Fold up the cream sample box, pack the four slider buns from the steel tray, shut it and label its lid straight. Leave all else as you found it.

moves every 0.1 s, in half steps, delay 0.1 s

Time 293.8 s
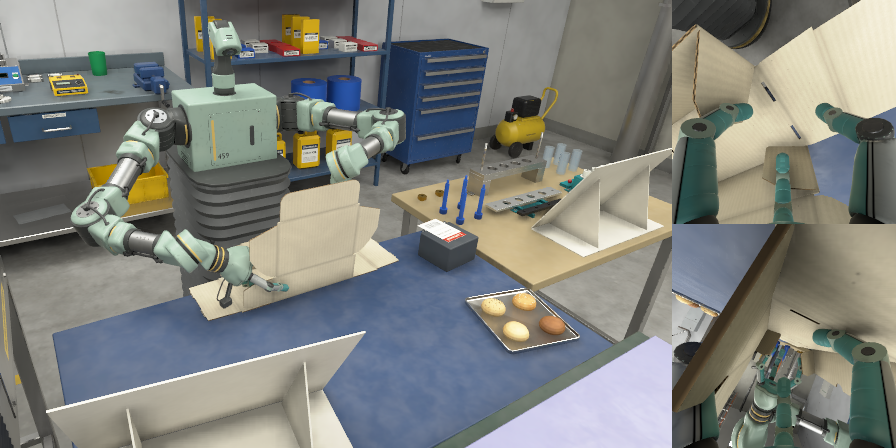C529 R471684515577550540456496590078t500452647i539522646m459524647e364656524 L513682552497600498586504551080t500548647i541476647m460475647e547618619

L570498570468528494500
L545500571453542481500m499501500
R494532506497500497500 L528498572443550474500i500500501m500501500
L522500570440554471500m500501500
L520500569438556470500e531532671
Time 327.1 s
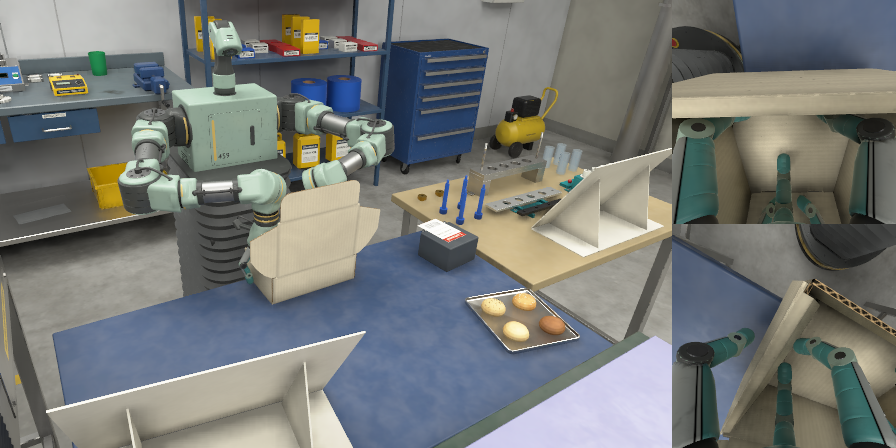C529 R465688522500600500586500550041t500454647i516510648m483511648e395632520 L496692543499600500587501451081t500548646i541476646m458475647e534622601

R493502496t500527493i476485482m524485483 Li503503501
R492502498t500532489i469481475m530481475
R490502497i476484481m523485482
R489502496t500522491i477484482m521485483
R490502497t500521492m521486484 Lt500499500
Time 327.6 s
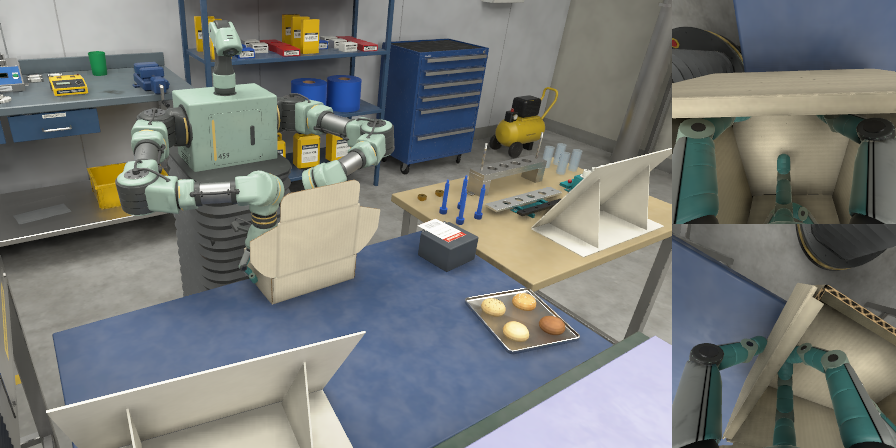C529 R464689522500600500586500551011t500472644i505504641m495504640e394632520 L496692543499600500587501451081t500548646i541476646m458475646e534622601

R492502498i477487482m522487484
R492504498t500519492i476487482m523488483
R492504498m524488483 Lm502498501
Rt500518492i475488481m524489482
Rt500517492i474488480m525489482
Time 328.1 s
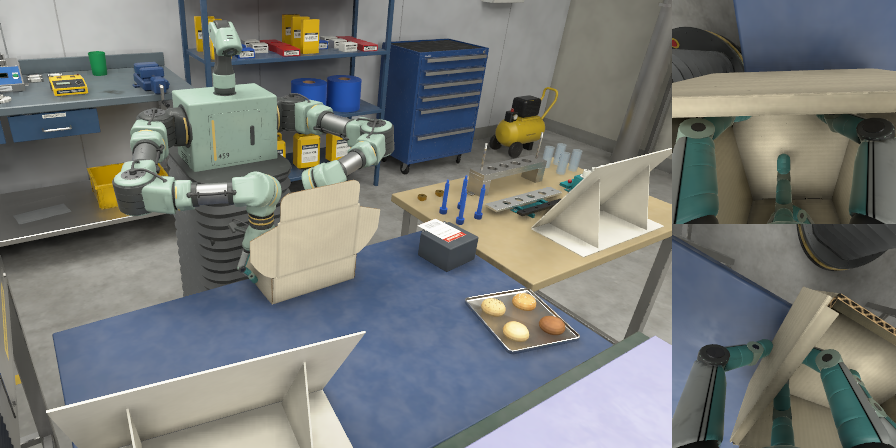C529 R463689521500600500586500551005t500479643i505499642m495499641e392632520 L496692543499600500587501451080t500548646i541476646m458476646e534622601

Rt500517492i473488479m526489480
hold
Ri472488478
Rt500518491i472488477m527488479 Li504502502
R498508499
R498512499i472487476
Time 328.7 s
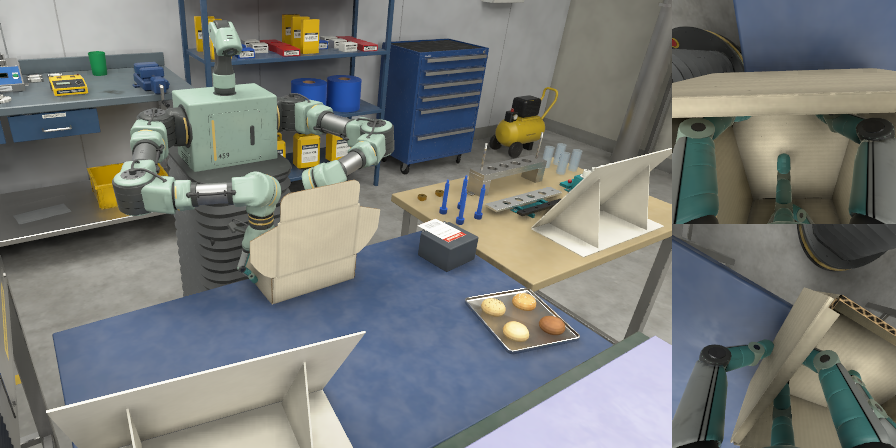C529 R462689521500600500586500551005t500479643i504499643m495499642e392632520 L496692543499600500587501451080t500548646i541476646m458476647e534622601

R498514499m528488478
R497516501
hold
Rt500518491 Lm503498500
Li505501501
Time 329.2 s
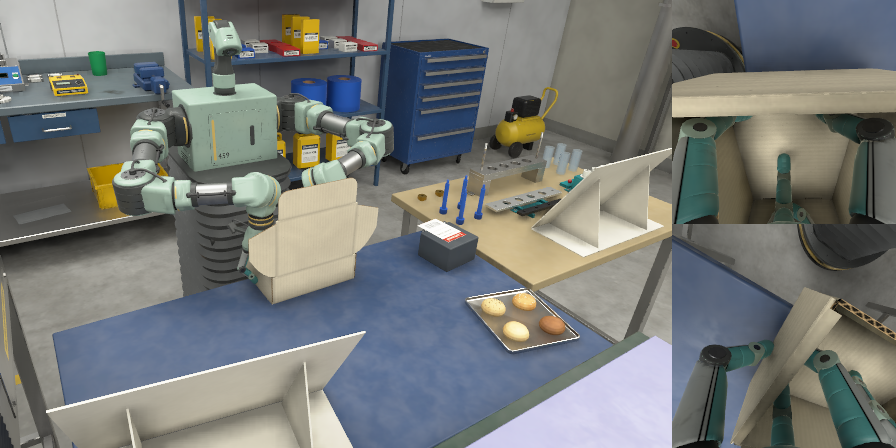C529 R462689521500600500586500551004t500479643i504499643m495499643e392633520 L495692543499600501587501451079t500548646i541477647m458476647e534622601

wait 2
R497512501 L503508505
R497510501 L503500505
R497508501 L503492505i505500501m502499501
R498508499i471487476 L503486503
R505506489500502500500 L507486492
R511506478500504500500 L512486481i499499499m499501499
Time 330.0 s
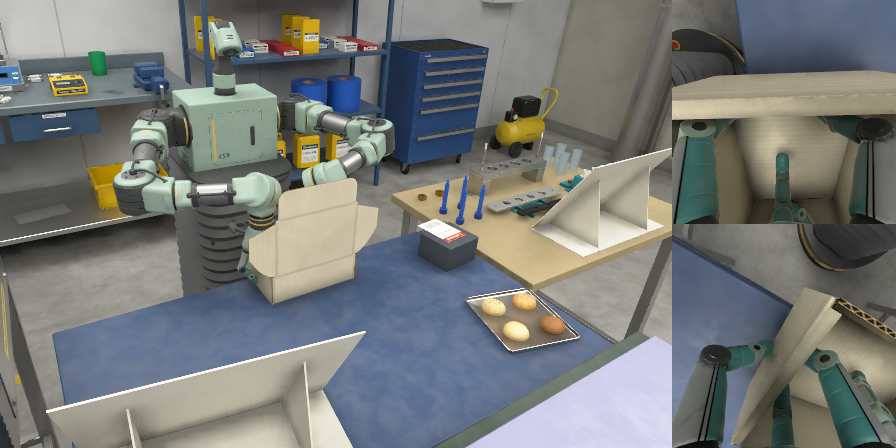C529 R463689521500600500586500550004t500479643i505499643m495499643e392632520 L496691544500600501587501450081t500548646i545477648m460474647e534622602

R518508468 L515492471498498499500i497499499
R521508465500504500500m528487476 L519496466i496499499m498501499
R522508463500504500500 L521498467
R521508465i470487475m527487477 L520498469500498500500i499500500
R517506474 L515498478
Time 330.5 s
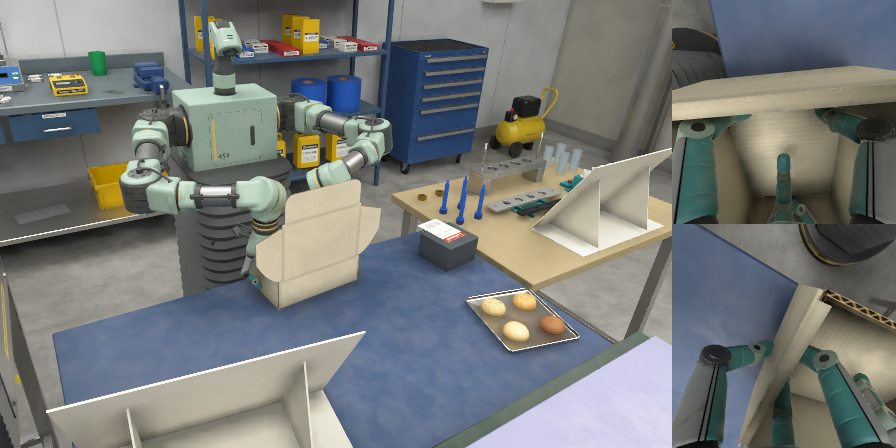C529 R466689514500600500588500548004t500479643i505498644m496500643e397631521 L500690537500600500587500451080t500548646i542476647m458476646e532621599

hold
hold
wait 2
R500506500500502500500t500510496i483493489m515493490
Rt500501500i499500500m501500500
R500504500t500499500i501501500m499501500
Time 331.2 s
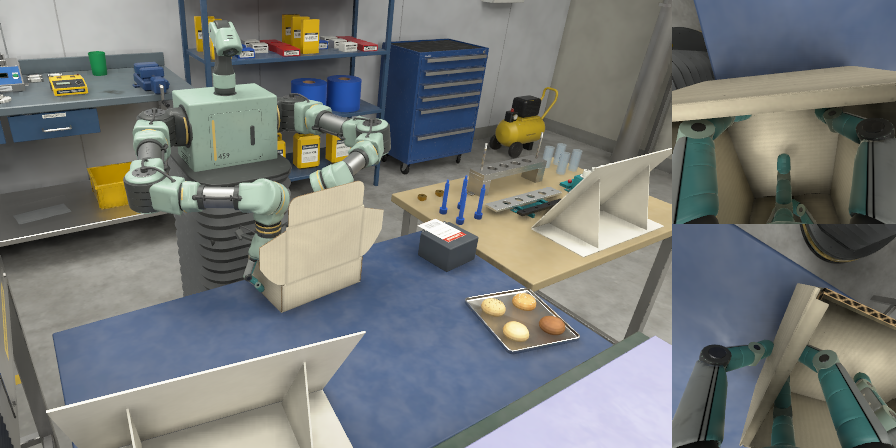C529 R468689512500600500588500547005t500479643i506498644m496500643e398631521 L501690535500600500588500452080t500548646i542476647m458476646e531621598

R500498500t500497500i502501500m498501500
R502474501499494497500t500496500i502501499m497501499
R501446503499488497500t500490501i509507500m489506501
R503426503498484499500t500483502i518513501m479513502
R503418503500482500500t500487503i517513502m480513503
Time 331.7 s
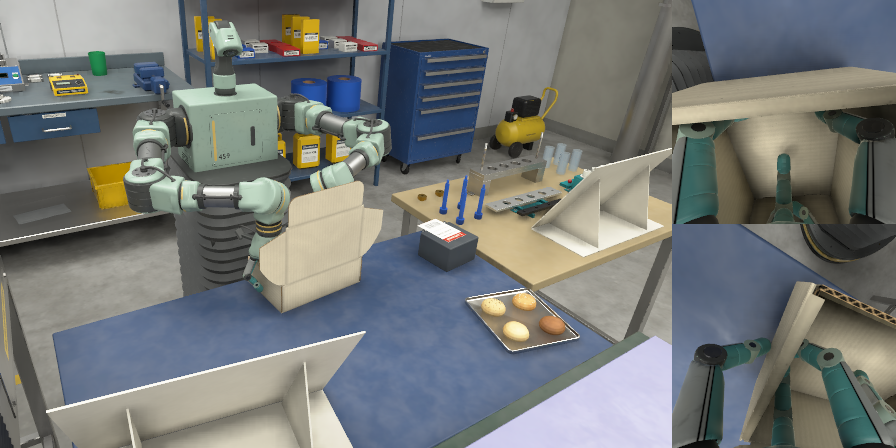C529 R468686512500600500586500550020t500471644i512503645m489504644e398627521 L501690535500600500588500452080t500548646i542476647m458476646e531621599

R503418503500482500500t500495502i512510502m487509502
R503422503500484500500t500502501
R503442503500488500500t500505500
R501466503t500506500m499501500
Ri501501500
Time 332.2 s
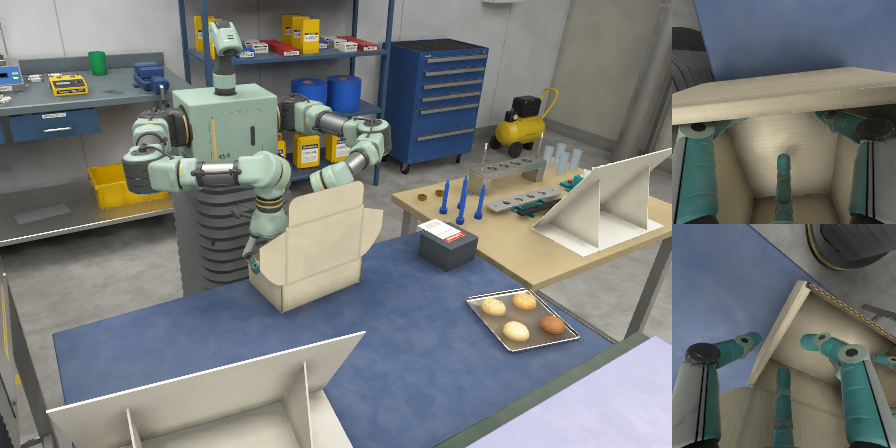C529 R469672512500600500581500559049t500464646i527515647m473515646e399618521 L501690535500600500588500452080t500548646i542476647m458476646e531621599

hold
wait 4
R497496503
hold
hold
hold
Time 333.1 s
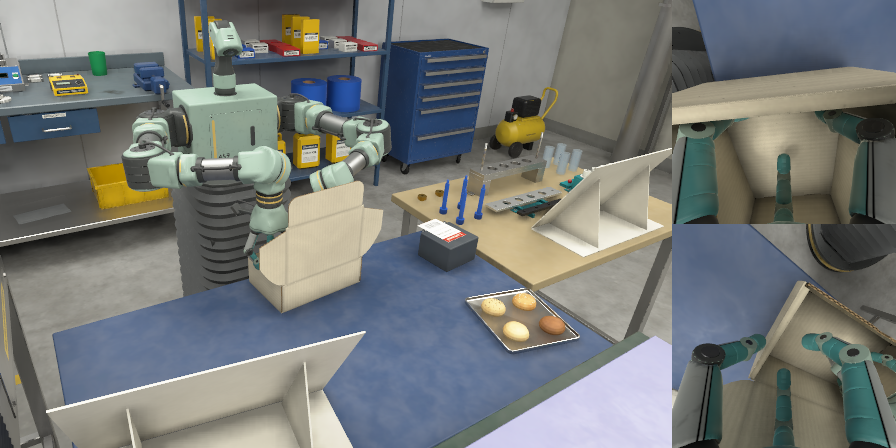C529 R469671512500600500580500560048t500468646i528516647m472516646e399618521 L501690535500600500588500452080t500548646i542476647m458476646e531621599

R499498504498500499500t500504500i496498500m504498500 L491468508500492500500t500496500i496502500m504502500
R497496503495500496500i495497500 L486436512500484500500t500488500i490506500m510506500
R497496503494500494500t500505500m504498500 L483408514500482500500t500488500i490506500m510506500
R495496503492500493500t500503499i495497498m504498499 L488402513500482500500t500488500i490506500m510506500
R496496501492500493500t500511496i486492493m514492494 L496416513498478499500t500488500i489506500m510506500
R496496499492500493500t500503499i495498498m504498498 L505436512494470498500t500495500i490506500m510506500
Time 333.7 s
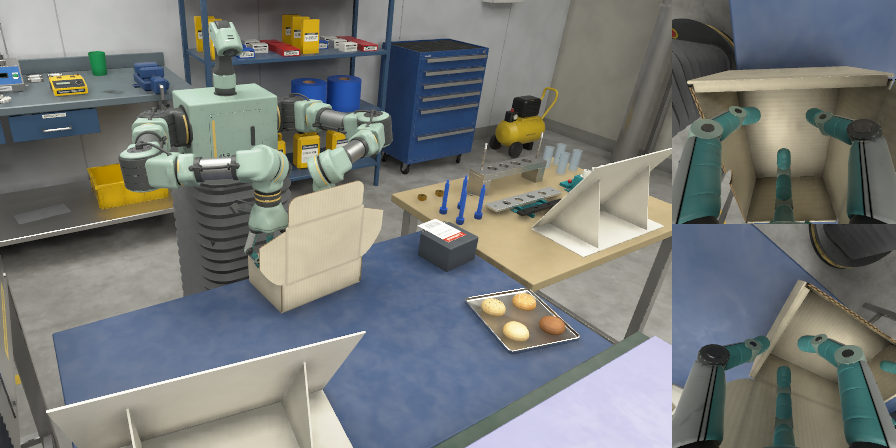C529 R468670512503600496580500560036t500474646i522512646m477513646e396618521 L499677537500600500592500460054t500534647i531482647m469482646e531612600

R496498501492498493500t500507498i491495497m509495497 L516460515490450499500t500495500i495503500m504503500
R496498501492500493500t500495503i508504504m493504504 L528476519486432498500t500497500i497502500m504502500
R496496501490500493500 L531488520484420499500t500493498i493504497m506504498
R496496501492500493500m493504503 L533494523482416498500t500499500i499501500m502501500
R495496503491500495500 L531496520482418498500
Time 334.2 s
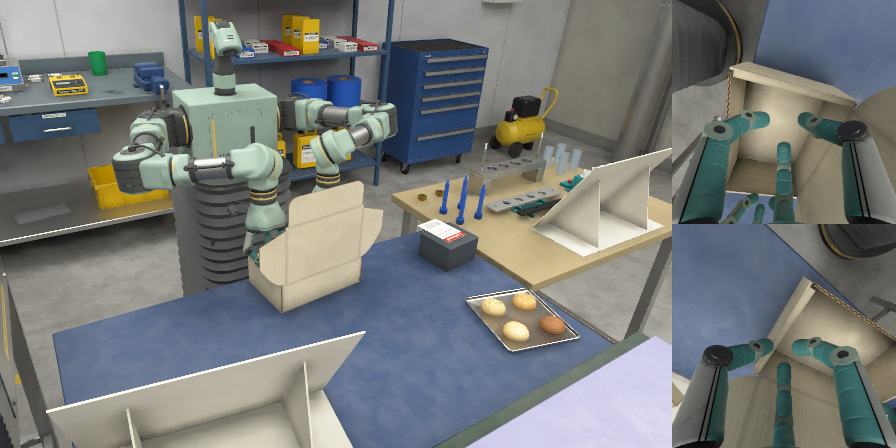C529 R468670511508599490580500560032t500475647i521511646m479512646e393619520 L503670539503600492600497499033t500524646i521488646m479488646e537611606

R496498501491500495500i501501500 L531496520482418498500t500502501
R496498501492500493500 L529498520484418497500
R496500501492498493500 L528502519484422497500
R496516501 L519518514488444498500
R497536501 L510538509494468500500
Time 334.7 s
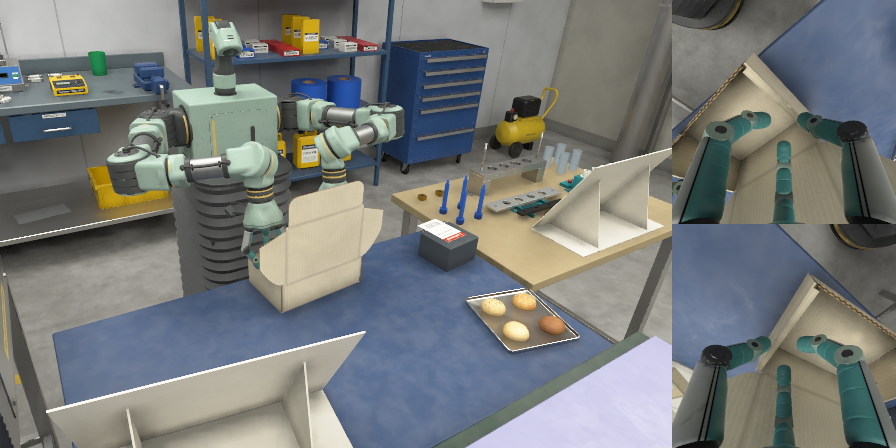C529 R467670511512598484580500560036t500474647i522513646m478513647e390621519 L509670543511598484585499553036t500526647i523487647m478487646e542614611

R499554502 L505554506
R499558502 L501558503
R499542502 L499542502
hold
R497506503
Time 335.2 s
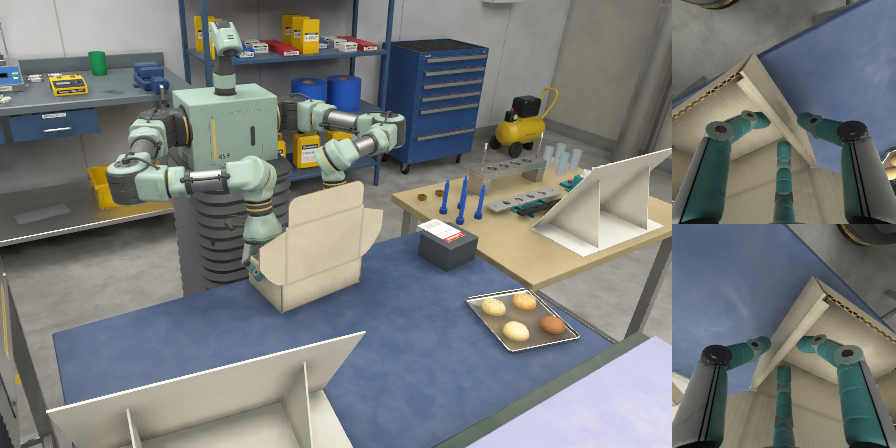C529 R467679511512598484579500561036t500474647i522513646m478513647e390626519 L511679543512598484580500560036t500526647i523487647m478487646e542620611

hold
hold
hold
L499498502
Rt500505500i497498500m504498500 Lt500496500i496502500m503502500
Rt500512500i490494500m511494500 Lt500488500i489506500m510506500
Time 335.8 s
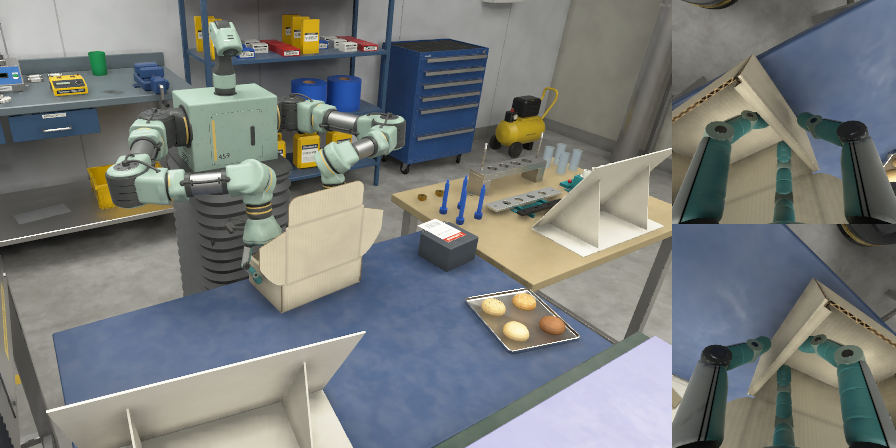C529 R467681511513598484579500561035t500475647i522512646m478513647e389627519 L511680543512598484580500560035t500525647i522487647m478487646e542620611

Lt500488500
Rt500504498i496498498m504497498 Lt500497499i495503498m505503498
Rt500504497i495498497m505497496 L499498502t500495497i493504496m507504496
R499498502t500507495i493496495m507496494 Lt500493495i492505494m508505494
Lm507504496
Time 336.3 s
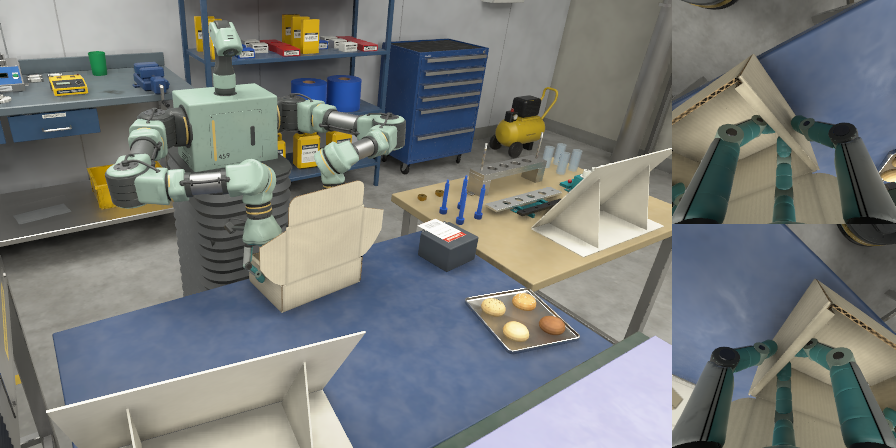C529 R467681511512598484580500561013t500483646i512507644m489507644e389627519 L511681544512598484580500560011t500517646i510494644m490494643e543620612

Rt500508497m505497498 Lt500492497i495503497m505503498
Li497503499m503503499
R499496502i498497499m502497500 Li498503499m502503499
L499496502
Li498504499
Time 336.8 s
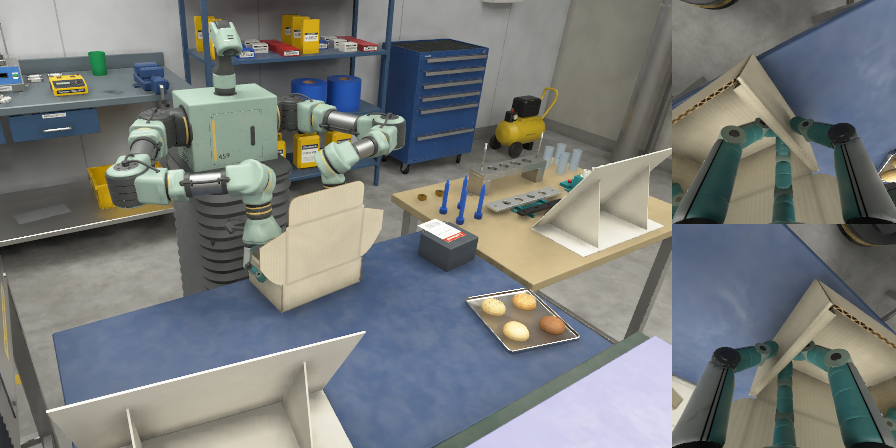C529 R467681511512598484580500561009t500484646i509506643m492506643e389627519 L511681544512598484580500560008t500516646i508494643m492494643e543620612

R497496501m501496498
Rt500508496
L499498504
Lt500492496i499504498m501504499
R499498502
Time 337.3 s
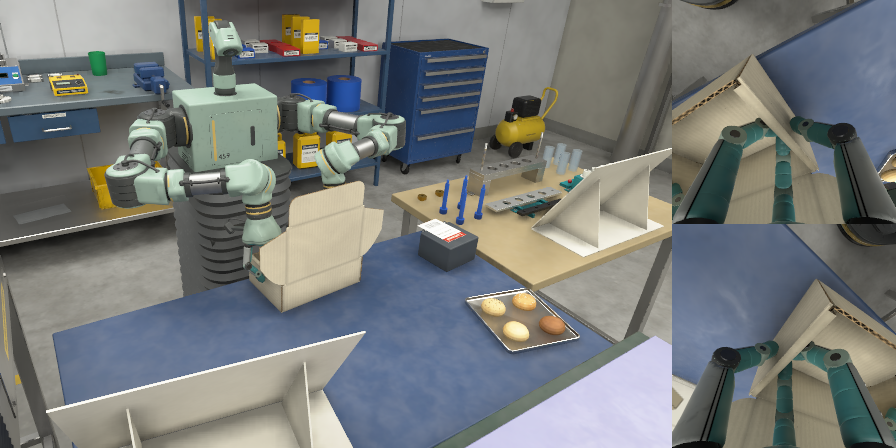C529 R467680510513598484579500561009t500485646i509506643m492506643e389627519 L511680544512598484580500560008t500516646i508494644m492494643e543620612

Ri499496499m501495499
hold
R499496502 L499496502
R499492502 L499492502
R494490498500502500500 L497490497
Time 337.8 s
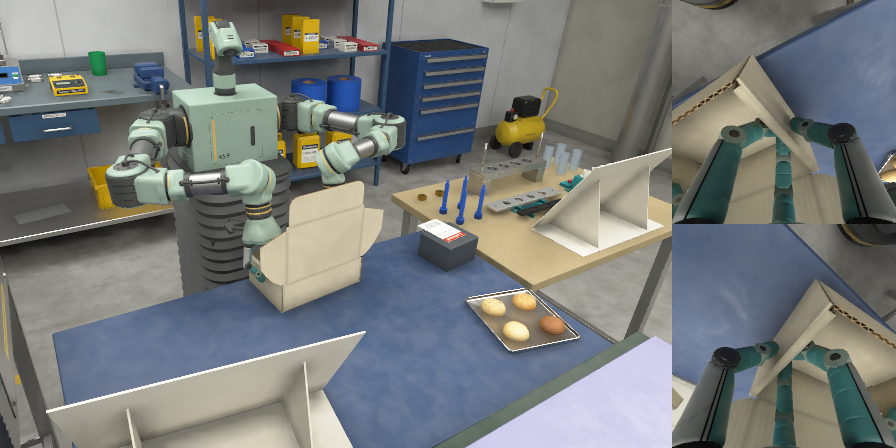C529 R467680510513598484579500561009t500485646i509506643m491506643e389627519 L511680544512598484580500560008t500516646i508494643m492494643e543620612

R486490491500504500500 L490490486498502499500
R471494478500506500500 L478494470498504499500t500492496i500505499m501505498
R455496463500508500500 L464496449500508500500
R442496451500510500500 L454496433500510500500
R434496444500512500500t500508496i500496499m500495498 L446496425500512500500
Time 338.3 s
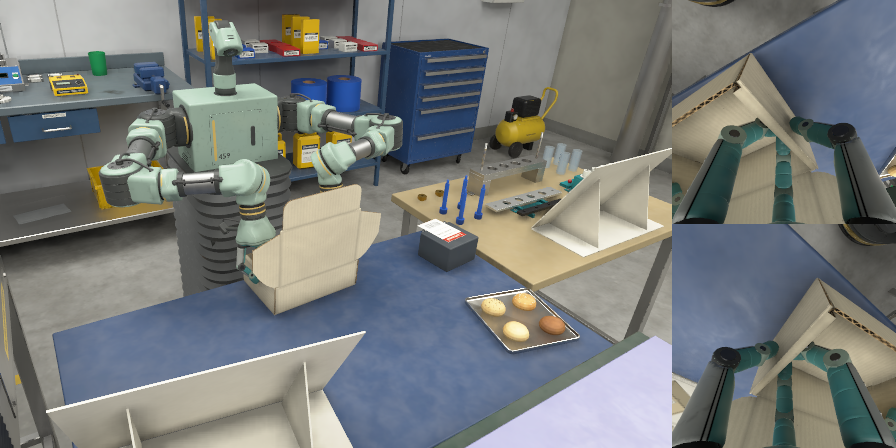C529 R462680506512598483582500558009t500485646i509506643m491506643e386627519 L508680538512598483581500558007t500516646i508495643m492495643e540620608

R432496443498514499500 L445496422498514499500
R432496443498514499500 L443496421498514499500
R432496443498514499500 L445496422498514499500
R432498443500512500500 L445496422500514500500i500505499m500505499
R434498444500512500500 L445498420500514500500
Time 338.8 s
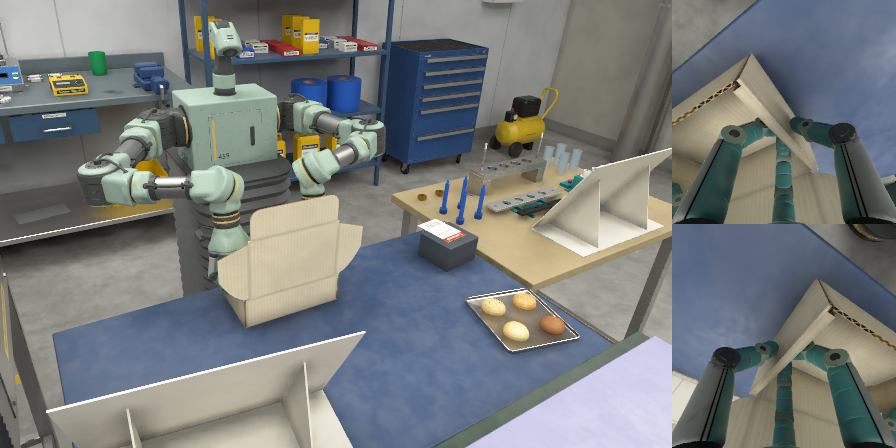C529 R447680493510598482587500549009t500485646i509506643m491506643e372627518 L495679520510598482587500549008t500516646i508495643m492495643e524620593

R434498442500514500500 L445498420498514499500
R438496445500514500500 L447498427498512499500
R447496454i501496500m500495499 L456498440498510499500
R461498469500508500500 L469498457
R478502485 L482502476498504499500
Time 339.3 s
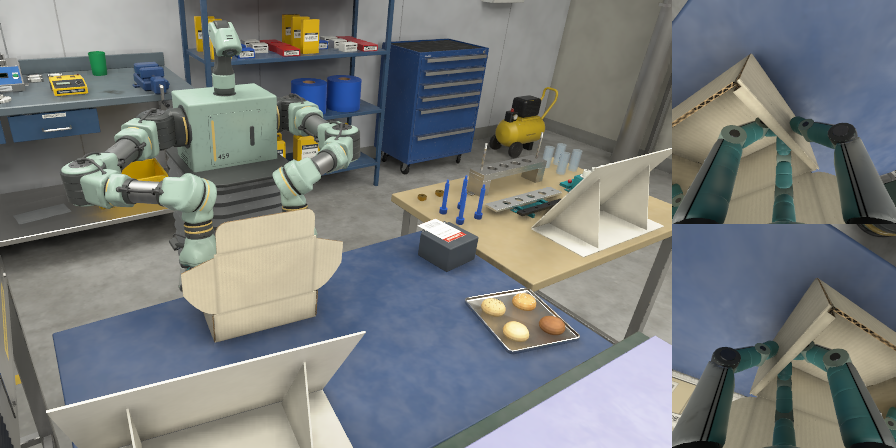C529 R436680483509598482590500543009t500484646i509506643m491506643e366627519 L486680507509598482590499543008t500516646i508495643m492495643e509621584

R491504495t500509495m500494499 L494504492
Rt500507497i497498498m504497498
R499500502497500501500 Lt500491496i501505500m500505499
hold
Rt500508497i496496498
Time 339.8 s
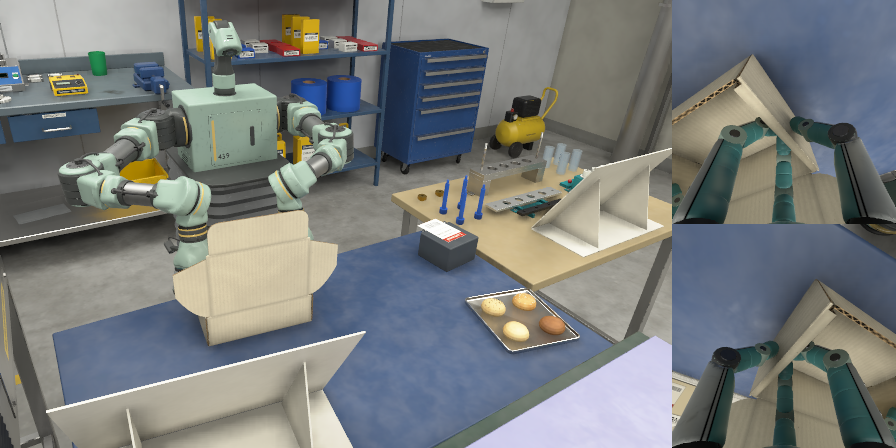C529 R435681481509598481591500542008t500485645i509507643m492507643e364627519 L485681504509598481591500542008t500516646i508495644m492495643e505621582

R499496502500500500500
hold
hold
Rm504495498
R501496504
L501496504
hold
L500496506
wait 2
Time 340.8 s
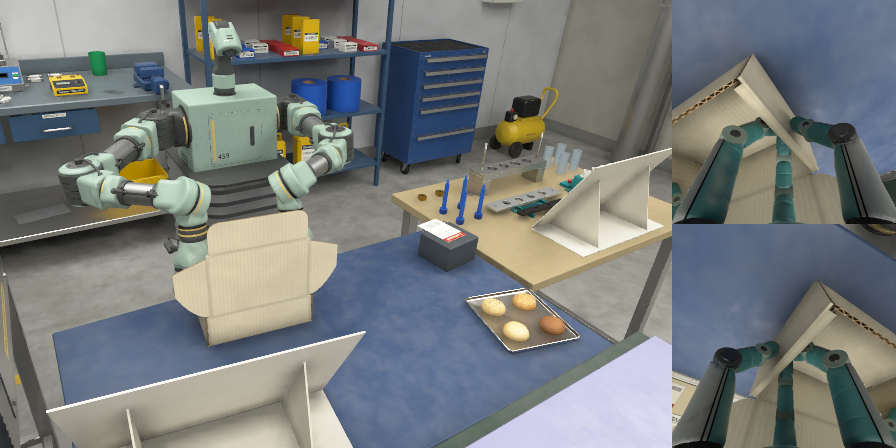C529 R434681481509598481591500542008t500485646i508507644m493507644e364627519 L485681504509598481591500542008t500516646i508495644m492495643e505621582

hold
Rt500507497i498496498m503496498 Lt500492496i500503499m500503499
R501496504t500503499i499498499m501498499 L501496504t500497499i500502500m500502500
Rt500499500i501500500m499500500 Lt500501500i501500500m499500500
R500496506t500498500i502501500m498501500 Lt500502500i502499500m498499500
Rt500497500i503502500m497501500 L500496506t500503500i503499500m497499500
R500494506t500496500i504502500m496502500 L500492506t500504499i504498500m496498500
R503482505t500490500i512505502m487506502 L498470506t500510500i514493501m487493502
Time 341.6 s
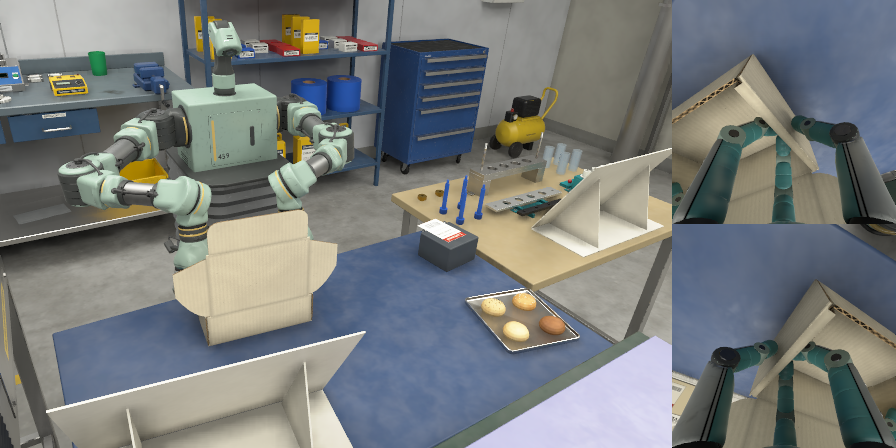C529 R434681482509598481591500542013t500482646i510508644m491508644e364627519 L485680505509598481591500542013t500519646i510493644m490493644e505621582

R503468505t500482500i519509502m480510502 L501446504500502500500t500518501i521489502m480489503
R503456505t500476500i525513502m475513502 L512430510502506501500t500518501i522488502m479488502
R501450504t500479500i522512501m478511501 L528432517504510501500m485492501
R498448506 L565448533508520502500
R494450506 L596468547511530504500t500502500m496498500
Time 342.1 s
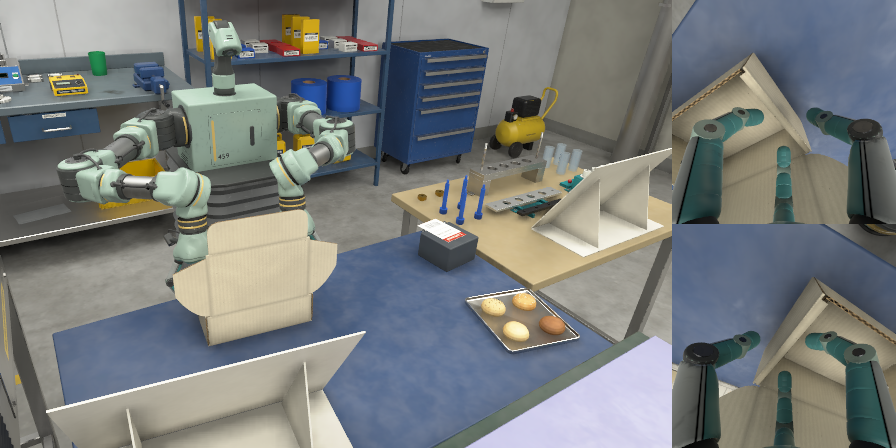C529 R435675482509598481591500542065t500458647i534520646m466520646e364624519 L486672505509598482592499539059t500539647i532482646m469482646e506615583

R477456512 L621482556516538503500
R461460517 L630486561518542503500
R443464522 L631486564518544503500
R433466525 L631486564518544503500
R429468526 L631488564518544503500
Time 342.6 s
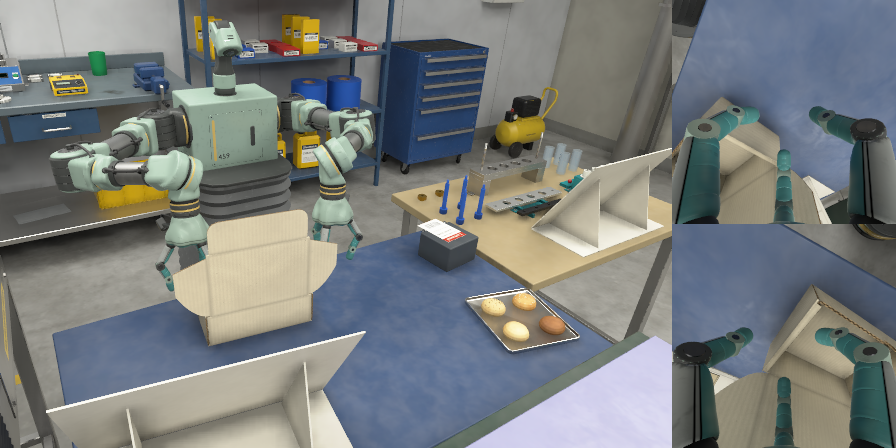C529 R428666484509598481591500542079t500452646i541524646m459524646e356619521 L511667517502600491599499513065t500541647i535480646m465480646e522610593

R433470527 L625488562516542503500
R452478521 L593490546512530502500
L552494529
hold
hold
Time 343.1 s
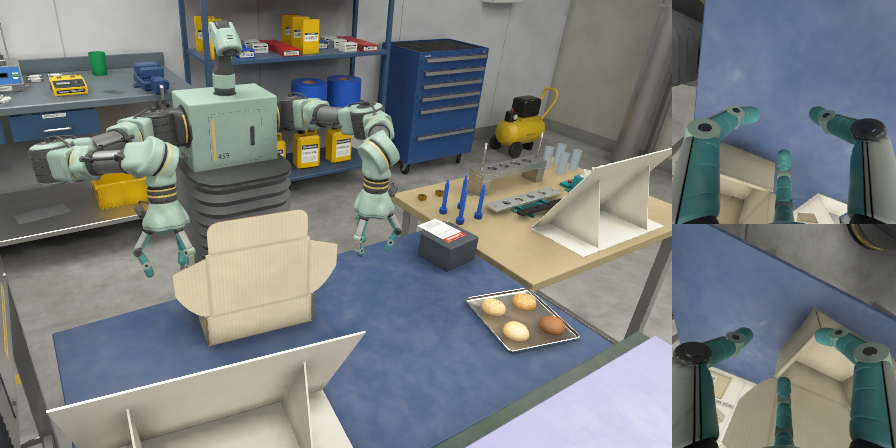C529 R418662488509598481591500542079t500452646i541524646m459524646e347617523 L530665526500600500600500491065t500541647i535480646m465480646e527609597

hold
hold
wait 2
R503494505
hold
hold
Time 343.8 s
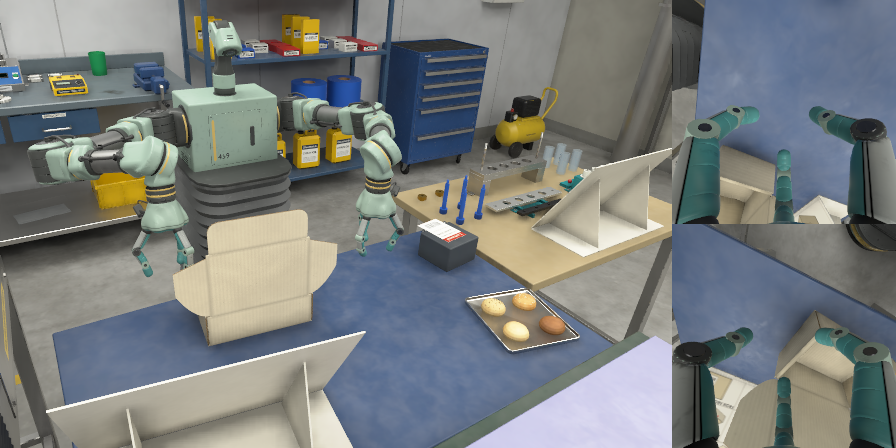C529 R418662488509598481591500542079t500452646i541524646m459524646e347617523 L530665526500600500600500490065t500541647i535480646m465480646e527609597

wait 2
L501498504
R501498503
L502498507 B500501498
L503498509 B500502497
L505498510500498500500 B500502496
L507496513 B500502496
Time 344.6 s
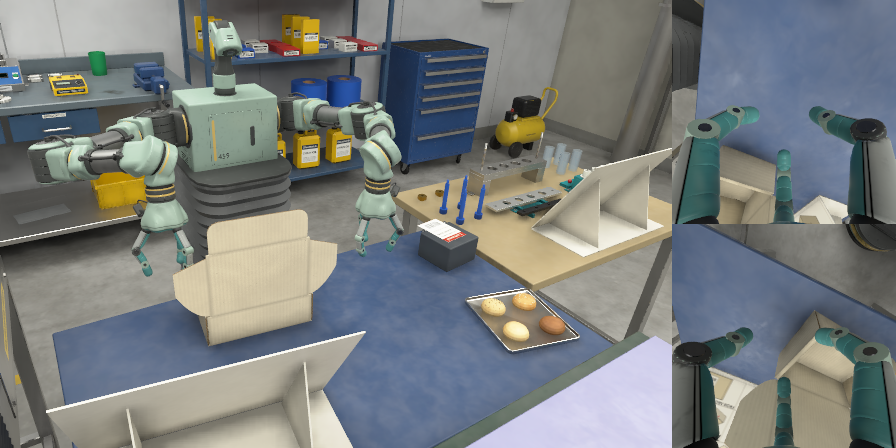C529 R417662489509598481591500541079t500452646i541524646m459524646e347617524 L530666526500600500599500490065t500541647i535480646m465480646e528609597

L505496512500496500500 B500502495
L506498514 B501503493
L506498514500496500500 B501504492
L508498515500496500500 B500504492
L511498518500496500500 B500504491
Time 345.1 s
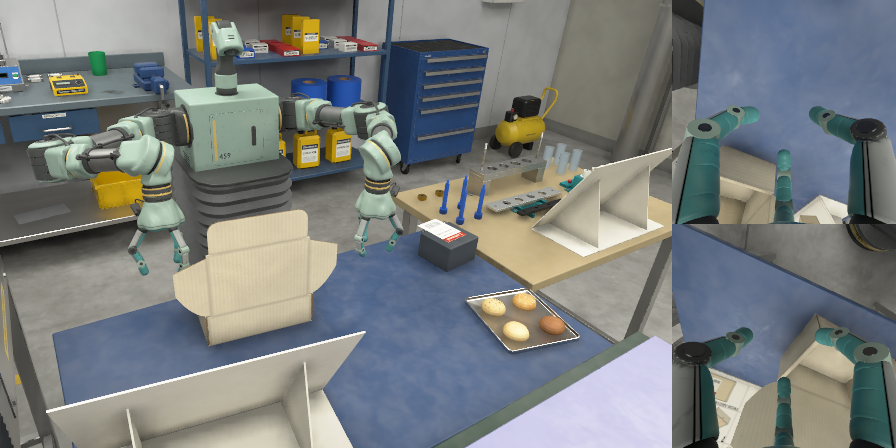C529 R415662489508598481592500539079t500452646i541524646m459524646e346617526 L530666525500600500599500490065t500541647i535480646m465480646e530608597

L511496520498494499500 B501504490
L511498520 B501505489
L512498521500494500500 B500506489
L514498523500494500500 B500506488
L515496526500492500500 B501506487
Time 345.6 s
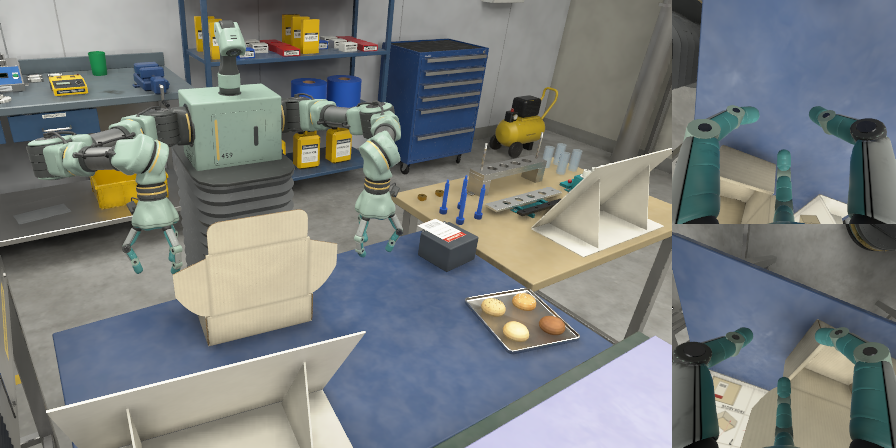C529 R411662491507598481594500535079t500452646i541524646m459524646e343617531 L530665525500600500599500489065t500541647i535480646m465480646e534608597

L515498526500492500500 B501507486
L515498526500492500500 B501507485
L516500528500492500500 B501507484
L518498529500492500500 B501507484
L518498529500492500500 B501508483
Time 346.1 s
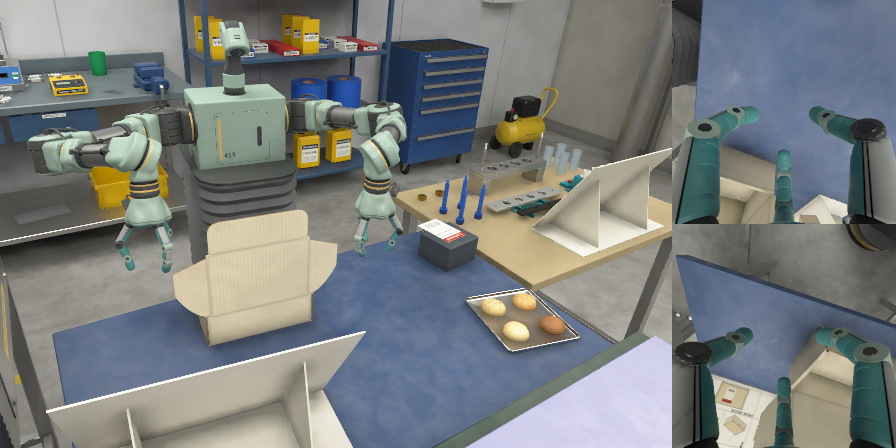C529 R406662493506598480595500530079t500452646i541524646m459524646e341617535 L530665525501600500599499489065t500541647i535480646m465480646e538608596

L520498531500490500500 B501509482
L520498531499490502500 B501509481
L523498534499490502500 B501509481
L521498534500490500500 B501509481
L521498534500490500500 B501509480
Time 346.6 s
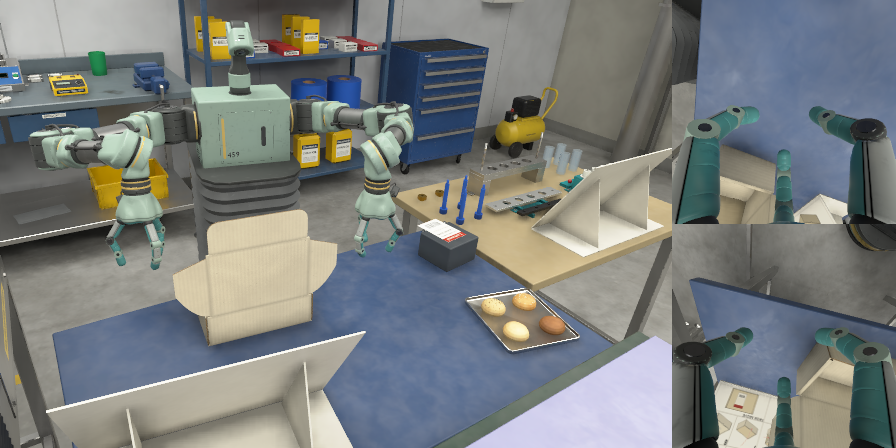C529 R400662496505598480597500523079t500452646i541524646m459524646e337617544 L530665525500600500599500489065t500541647i535480646m465480646e546608595

L522498536500488500500 B501510479
L522496536500488500500 B501510479
L524496537500488500500 B501510478
L524498537500488500500 B501510478
L524498537500488500500 B501511477
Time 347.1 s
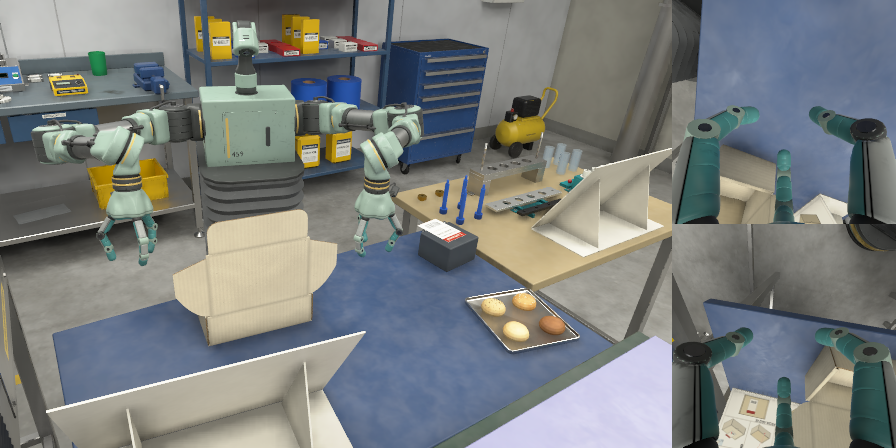C529 R392662500503598479599500515079t500452646i541524646m459524646e334617553 L529665525500600500599500489065t500541647i535480646m465480646e553608592

L525498539502488501500 B501511477
L527498540502488501500 B501511476
L527498540500488500500 B501511476
L525498539500488500500 B502512476
L527496542500488500500 B502512476
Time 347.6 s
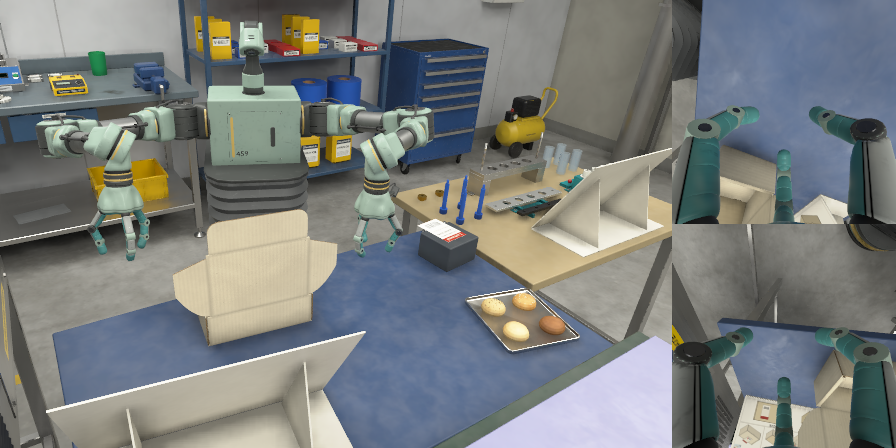C529 R385662505501598479600500506079t500452646i541524646m459524646e332617563 L529665525500600500599499489065t500541647i535480646m465480646e560608589

L527498542500486500500 B501512475
L529498542500486500500 B501512475
L526496544500486500500 B501512475
L527498542500486500500 B502512474
L527498542500486500500 B502512474
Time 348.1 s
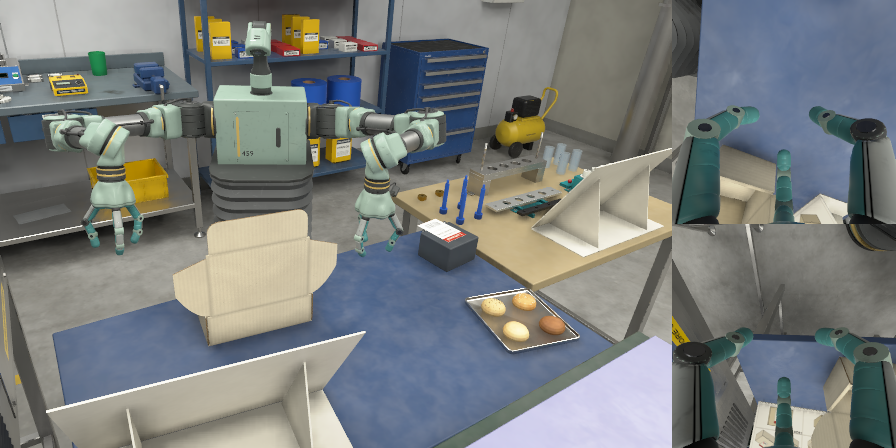C529 R378662512499598479600500497079t500452646i541524646m459524646e331617574 L529665525500600500599499489065t500541647i535480646m465480646e567609585

L529498541500486500500 B501512474
L529498542502486501500 B501512475
L528496544500488500500 B502512475
L529498542500486500500 B502512474
L527498540500486500500 B501512474
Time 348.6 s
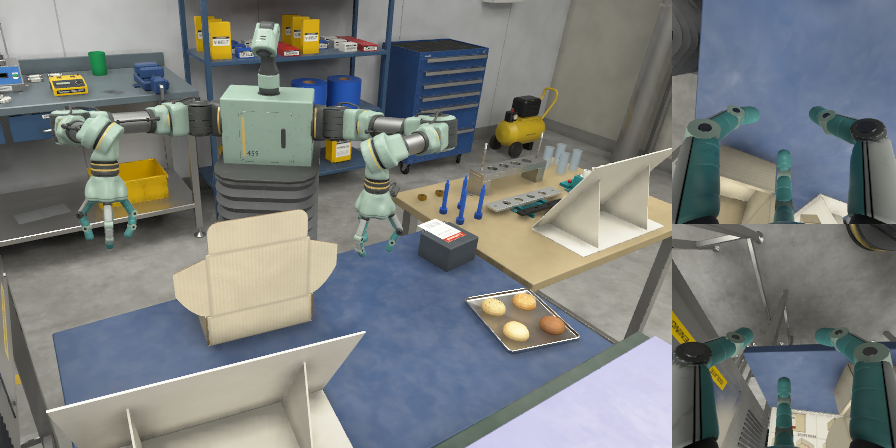C529 R371662518497598479599500487079t500452646i541524646m459524646e330617585 L530665525500600500599499489065t500541647i535480646m465480646e574610580

L527498542500486500500 B501512474
L528496544500486500500 B501512475
L529498542500488500500 B501512475
L527498542502488501500 B502512475
L527498540502488501500 B502512474
